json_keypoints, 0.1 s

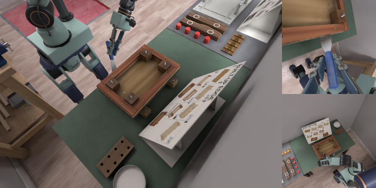R 300 137 120, 4 -68 -73, 1 -73 68, 25. Base. Camera 821 -193 706, -35 34 -87, 76 65 -5
{"arm": {"points": [295.1, 218.4, 207.7, 299.9, 153.3, 104.5, 300.2, 120.4, 135.0]}, "base": [0.0, 0.0, 0.000]}

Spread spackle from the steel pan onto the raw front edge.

{"arm": {"points": [294.6, 245.2, 208.0, 300.4, 171.2, 113.2, 300.5, 156.5, 126.8]}}
